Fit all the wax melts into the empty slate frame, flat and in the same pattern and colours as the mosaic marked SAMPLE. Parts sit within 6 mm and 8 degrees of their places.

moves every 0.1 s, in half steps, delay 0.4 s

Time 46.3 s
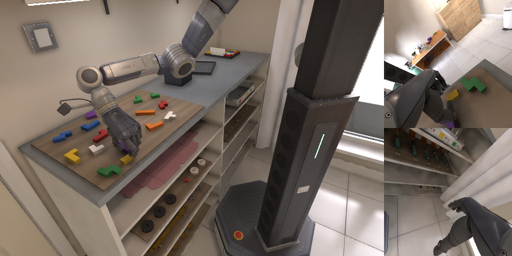C534 R659675499500600500479500598096t515488623i521606624m504606625r487607622l472604602e619568478 L446605375500600500420499561022t516479606i517428608m506456575r490460566l478461560e487556440

L502502499499500498500
L503508501
L502518499
L502526499
L502524499
L502518499
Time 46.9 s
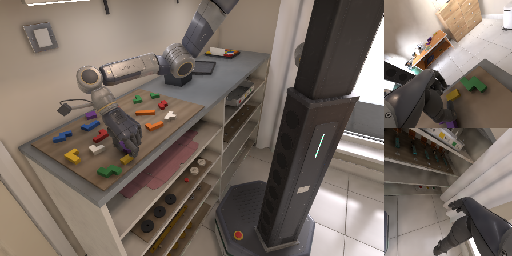C534 R659675499500600500479500598096t515488623i521606624m504606625r487607622l472604602e619568478 L446606375500600500421500561022t516479606i517428608m506456575r490460566l478461560e487556440

hold
hold
hold
L504502498
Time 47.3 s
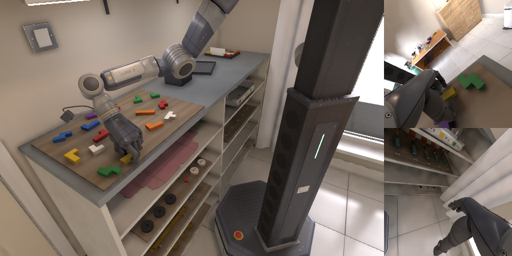C534 R659675499500600500479500598096t515488623i521606624m504606625r487607622l472604602e619568478 L446611375500600500420500561022t516479606i517428608m506456575r490460566l478461560e487556439

L504504498
L502504499
hold
L502498499
hold
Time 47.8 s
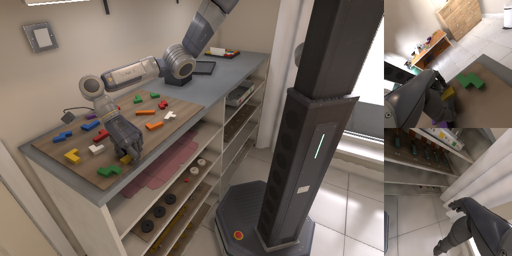C534 R659675499500600500479500598096t515488623i521606624m504606625r487607622l472604602e619568478 L446612375500600500421500561022t516479606i517428608m506456575r490460566l478461560e488556439

hold
L502502499
L502504499
hold
hold
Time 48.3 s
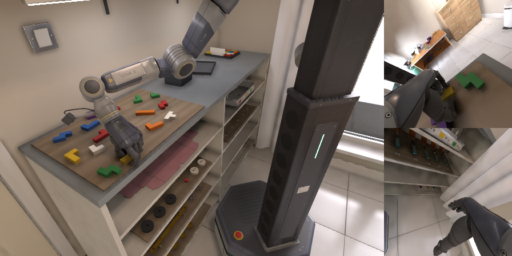C534 R659675499500600500479500598096t515488623i521606624m504606625r487607622l472604602e619568478 L446613375500600500420500561022t516479606i517428608m506456575r490460566l478461560e488556439

L502504499
L502506499
L502506499
hold
Li500499501
hold
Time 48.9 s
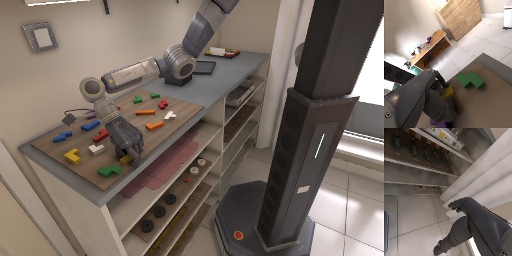C534 R659675499500600500479500598096t515488623i521606624m504606625r487607622l472604602e619568478 L446613375500600500420500561022t516479606i517428607m506456575r490460566l478461560e488556439

L502504499
L502496499i499499502
L502488499
L502488499i500500501
Li500501499
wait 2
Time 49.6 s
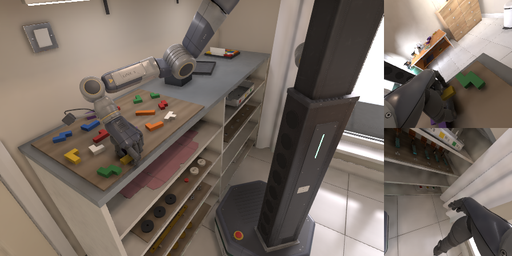C534 R659675499500600500479500598096t515488623i521606624m504606625r487607622l472604602e619568478 L446613376500600500420500561022t516479606i516427608m506456575r490460566l478461560e488556439

Lt501496500i501504500
Lt501495500i501505500
Li501505500
Li500505500
Lt500499500i500505500
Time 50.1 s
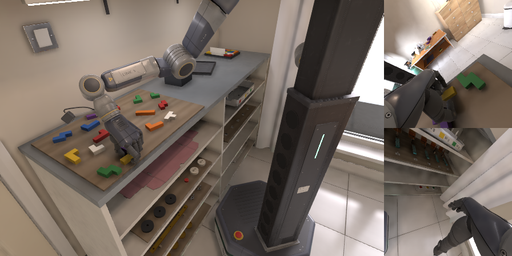C534 R659675499500600500479500598096t515488623i521606624m504606625r487607622l472604602e619568478 L446611376500600500420500561022t516479606i517428608m506456575r490460566l478461560e488556439

Lt500498500i500505500
Lt500497500i501505500
Lt500496500i501505500
Lt500496500i500505500
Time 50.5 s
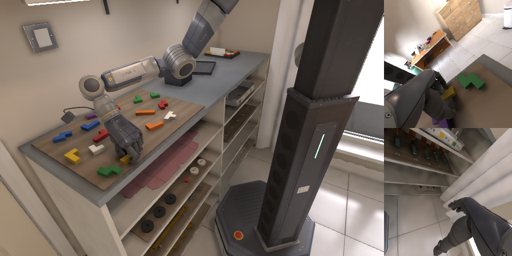C534 R659675499500600500479500598096t515488623i521606624m504606625r487607622l472604602e619568478 L446611376500600500420500561014t517474607i517434608m506456575r490460566l478461560e488556439

Lt500501499i500501499
Lt500498498i500503498m500500499r500500499l500500499
Lt501495497i501506496m500500497r500500497l501500497
L502496499t501492497i501507496
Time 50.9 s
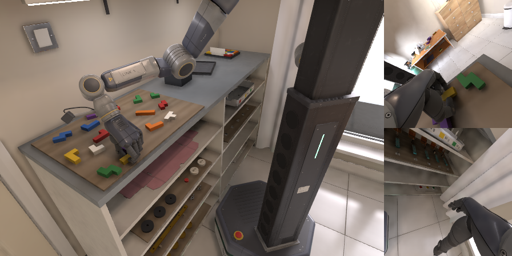C534 R659675499500600500479500598096t515488623i521606624m504606625r487607622l472604602e619568478 L446611376500600500420500561008t517471607i518439608m506456574r490460566l478461560e488556439

L502484499m500500497r500500497l501499497
L502472499t500493497i502509496m500500497r500500497l501499497
L502468499m500500497r500500497
L504468498m500500497r500500497l500500498
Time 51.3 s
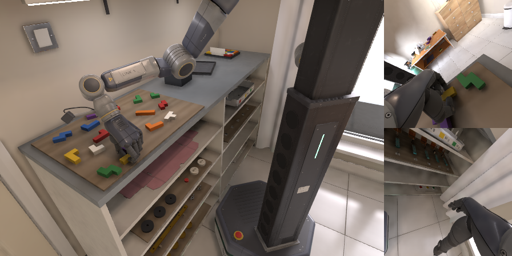C534 R659675499500600500479500598096t515488623i521606624m504606625r487607622l472604602e619568478 L446611376500600500420500561007t518470606i518440608m506456573r490460564l479461558e488556439

L504480498
Lm500500497r500499497l500500498
hold
Lm500500497l500499498
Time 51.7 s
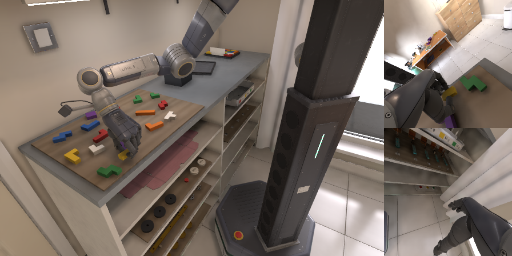C534 R659675499500600500479500598096t515488623i521606624m504606625r487607622l472604602e619568478 L446606376500600500421500561006t518469606i519439608m506456569r490460561l479460555e487556440

L503498501m500500497r499499498
L502494513500506500500
L503488530500512500500
L504482554500518500500m500499499r500498499l500499499
L505480575500526500500
